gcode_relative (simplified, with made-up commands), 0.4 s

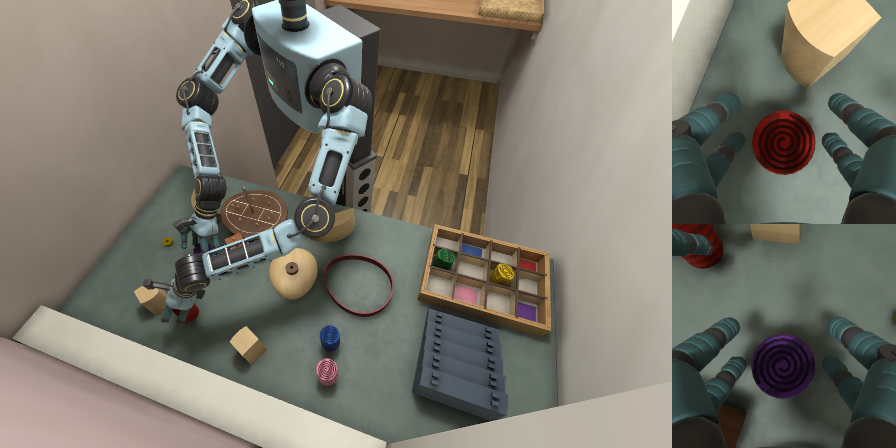R 535 106 909, 54 14 -83, 24 -97 0, 68, tips 19 -42 131, 19 42 131, -19 42 131, -19 -42 131. L 648 233 909, 44 -30 -85, -56 -83 0, 68, tips 19 42 131, 19 -42 131, -19 -42 131, -19 42 131. Base. Camera 462 773 1769, -31 -48 -82, -82 58 -3

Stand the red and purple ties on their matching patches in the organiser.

T1 G91 G1 X0.0 Y0.0 Z0.0 A0.0 B0.0 C0.0 S36.3
T1 M100 (thumb) 0.0 17.2 0.2
T1 M100 (index) 0.0 -16.9 0.1
T1 M100 (middle) 0.0 -16.7 0.2
T1 M100 (ring) 0.0 16.9 0.1
T2 G91 G1 X0.0 Y0.0 Z0.0 A0.0 B0.0 C0.0 S37.1
T2 M100 (thumb) 0.0 -17.0 0.1
T2 M100 (index) 0.0 16.9 0.1
T2 M100 (middle) 0.0 16.9 0.1
T2 M100 (ring) 0.0 -17.5 0.2
